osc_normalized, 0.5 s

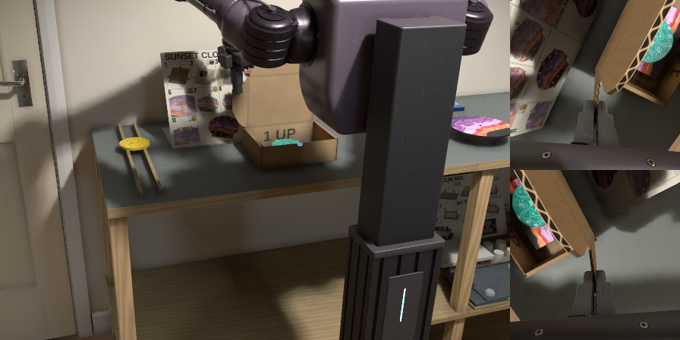R 583 -150 199, 8 10 -99, 93 -36 4, 2. L 579 141 199, 8 -9 -99, -92 -38 -4, 2. Base. Camera -1040 609 695, 87 -28 -41, -30 -95 2

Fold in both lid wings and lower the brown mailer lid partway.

[-0.131, 0.048, -0.019, 0.048, -0.109, -0.534, 0.92, -0.130, -0.046, -0.018, -0.038, -0.108, 0.539, 0.92, 0.000, 0.000, 0.000]
